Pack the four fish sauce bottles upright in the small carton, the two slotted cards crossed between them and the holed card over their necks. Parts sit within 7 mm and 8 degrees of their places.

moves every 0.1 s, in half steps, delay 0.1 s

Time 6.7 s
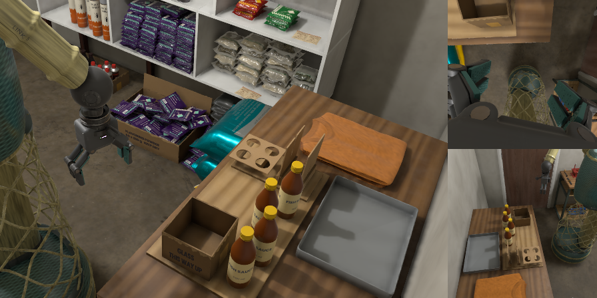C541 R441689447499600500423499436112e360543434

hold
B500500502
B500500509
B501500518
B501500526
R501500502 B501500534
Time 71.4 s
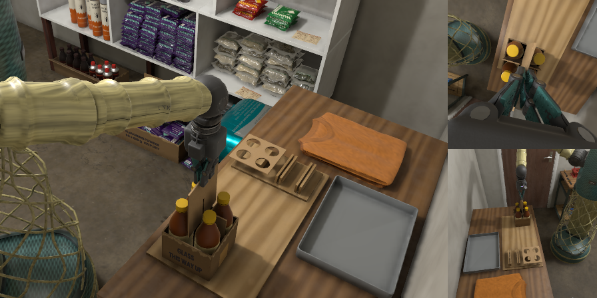C541 R502686442503600505588499452003e425584357

R499528498497502502500e516504508
R504528505495502504500e529488525
R507534512492500503500e540482535
R505536514491500504500e541484537
R503538508e532494526
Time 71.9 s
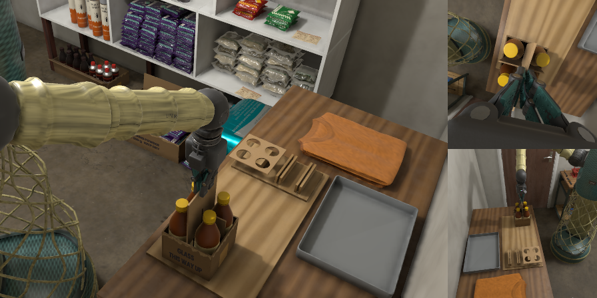C541 R502694443500600501588500452003e432582363

R501540502e520506513
R499546498e519514508
R499554498e521514511
R500554500e523514513
R498550501e521516511
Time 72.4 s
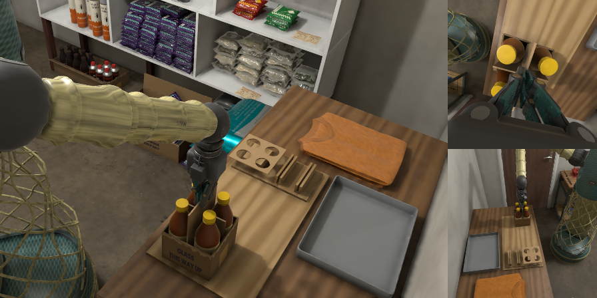C541 R503707443500600500587500451003e438584367

R497538500e517512509
R499528498e513508507
R499520498e509506506
R500520500e509506506
R499522498e508508504
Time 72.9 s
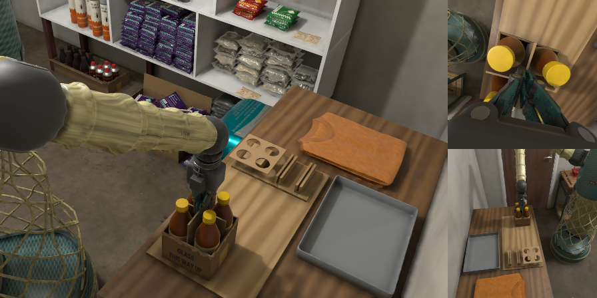C541 R503712444500600499587500451003e441586368

Re504506502
hold
hold
hold
hold
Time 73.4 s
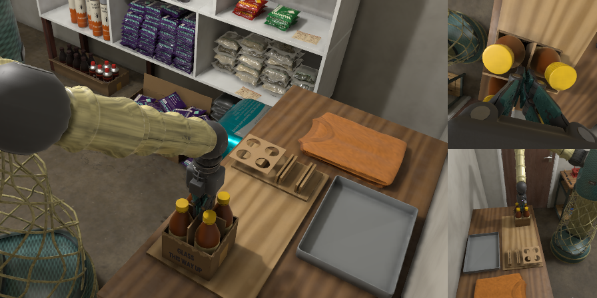C541 R502715443500600500587500451003e441587369

R500500500500500500510
R500500500500500500504
R501496502
R500478503
R498458501e481488489
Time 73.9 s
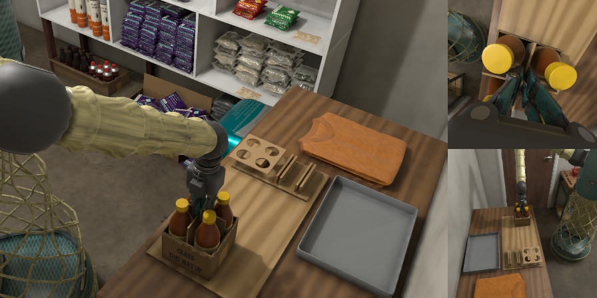C541 R503715443499600500587500451010e441586368

R498432501e472484483
R499418506499500498500e469476486
R501426522498500497500e484468502
R508444540495500494500e507462525
R512472561490500487500e534454554
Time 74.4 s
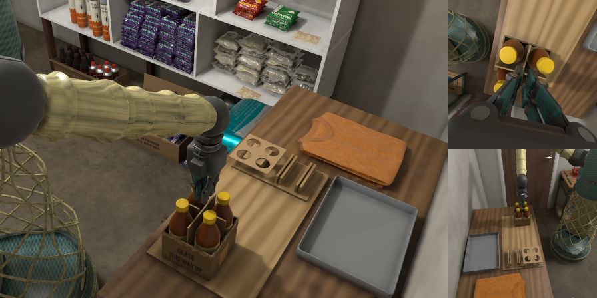C541 R503697446502600499587498451010e436578368

R515500579487500480500e557446585
R517518588485502474500e572446611
R518526592483502471500e578454624
R515530592483500468500e578466634
R516530591483500468500e576482639
